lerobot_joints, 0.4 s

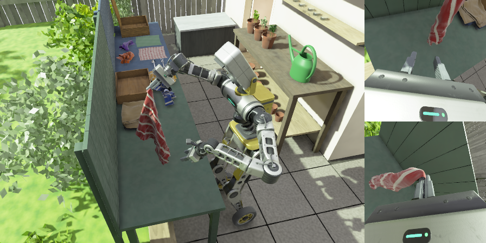R joints 115 14 -66 76 58 -97 -16, 568 -56 1370, 82 -1 -57, 54 -35 77, 2. L joints 76 67 -74 121 83 -51 11, 467 159 1047, 47 -53 -70, -71 -70 6, 45. Torso joints 440. Base. Camera 777 1028 2112, -25 -71 -66, -94 35 -3
{"right_j1.pos": 115.1, "right_j2.pos": 13.8, "right_j3.pos": -65.7, "right_j4.pos": 75.9, "right_j5.pos": 57.5, "right_j6.pos": -97.3, "right_j7.pos": -15.7, "right_grip.pos": 2, "left_j1.pos": 76.1, "left_j2.pos": 66.8, "left_j3.pos": -73.8, "left_j4.pos": 121.0, "left_j5.pos": 82.9, "left_j6.pos": -50.6, "left_j7.pos": 10.9, "left_grip.pos": 41, "t1.pos": 440.0, "forward.pos": 0.0, "left.pos": 0.0, "turn_left.pos": 0.0}

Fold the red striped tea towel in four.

{"right_j1.pos": 115.9, "right_j2.pos": 14.2, "right_j3.pos": -66.9, "right_j4.pos": 75.9, "right_j5.pos": 58.6, "right_j6.pos": -96.7, "right_j7.pos": -15.4, "right_grip.pos": 0, "left_j1.pos": 78.4, "left_j2.pos": 67.0, "left_j3.pos": -76.3, "left_j4.pos": 121.0, "left_j5.pos": 83.4, "left_j6.pos": -49.8, "left_j7.pos": 11.1, "left_grip.pos": 41, "t1.pos": 458.2, "forward.pos": 0.0, "left.pos": 0.0, "turn_left.pos": 0.0}
